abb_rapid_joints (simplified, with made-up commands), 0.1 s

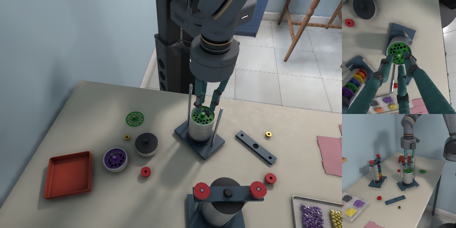R joints 44 -10 12 126 -14 49 -116, 399 -269 184, 0 -1 -100, -93 36 0, 30. Torso joints 796. Base. Camera 668 -539 657, -50 30 -81, 54 84 -2
MoveAbsJ [44.4,-9.9,11.8,125.9,-13.5,49.2,-115.9], v10, fine, tool0;
g_MoveTo 30.2;
Set_torso [796.4];
Set_base [0.0,0.0,0.0];

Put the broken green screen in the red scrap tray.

MoveAbsJ [44.4,-9.7,13.6,126.9,-12.6,45.8,-115.0], v80, fine, tool0;
Set_base [0.1,0.1,0.0];
